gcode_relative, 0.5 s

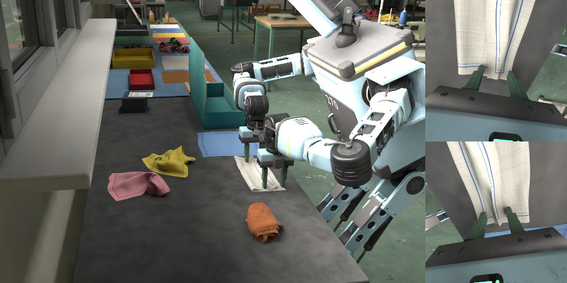R 410 -26 16, 0 0 -100, 100 0 0, 42. L 398 176 17, -1 0 -100, -100 1 1, 51. Base. Camera 837 1381 710, -17 -90 -40, -98 18 2

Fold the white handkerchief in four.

T1 G91 G1 X-4.6 Y0.6 Z-0.2 A0.0 B0.0 C0.0 S18.6
T2 G91 G1 X-4.7 Y0.1 Z-0.1 A0.0 B0.0 C0.0 S18.7
